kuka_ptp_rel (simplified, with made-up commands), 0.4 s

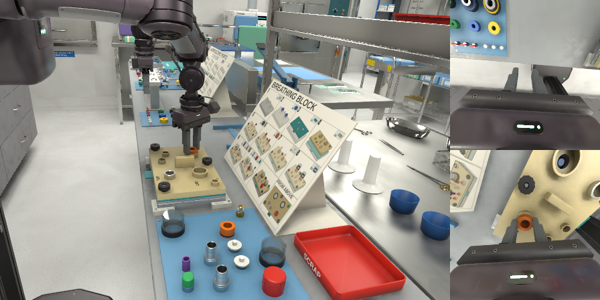R joints 87 0 -110 74 -70 2 39, 471 48 928, 1 0 -100, -81 -59 0, 30. L joints 121 85 -128 118 -82 -1 -57, 367 388 1022, 0 0 -100, 0 -100 0, 27. Torso joints 831. Base. Camera 297 -837 1321, 27 87 -40, 96 -28 6

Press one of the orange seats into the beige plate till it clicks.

R: PTP_REL {A1 -0.80, A2 -0.33, A3 -0.54, A4 -1.06, A5 0.62, A6 -0.13, A7 -0.59}
R: GRIP(0.3)
L: PTP_REL {A1 -0.13, A2 -0.49, A3 -0.05, A4 -0.53, A5 0.20, A6 0.29, A7 -0.11}
